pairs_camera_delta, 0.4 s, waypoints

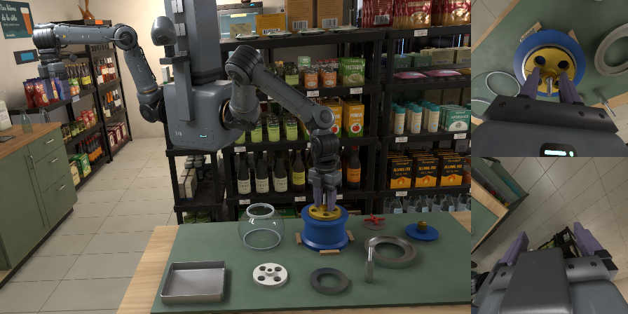R -672 -231 1395, 7 94 34, -85 -12 51, 94. L 291 156 1198, 8 94 34, 68 20 -70, 40. Base. Camera 716, -7 -94 -34

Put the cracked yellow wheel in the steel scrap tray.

R: position x=+0 y=+0 z=+0 | L: position x=+0 y=+4 z=+1 rotation rx=-0.2 ry=-1.4 rz=-0.5 grip=-22 | base forward=+0 left=+0 turn_left=+0.0
